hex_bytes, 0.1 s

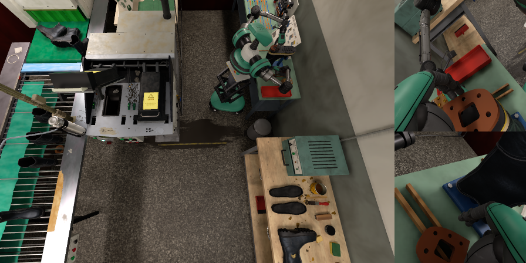R 943 1616 1199, 0 100 0, -40 0 92, 93, tips 15 -7 124, 24 101 126, 6 101 126, -10 40 66, -21 39 60. L 879 1364 1346, 0 100 -2, -5 2 100, 73, tips 15 -1 124, 24 -88 125, 6 -90 125, -10 -42 56, -22 -42 51. Base. Camera 2448, 1 96 27, 100 -1 0

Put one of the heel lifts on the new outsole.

8008008008008008000808008008008008008008008008008008008008008008007F87FF83B80080080064B800800800800800800800800800800800800800800800800800800
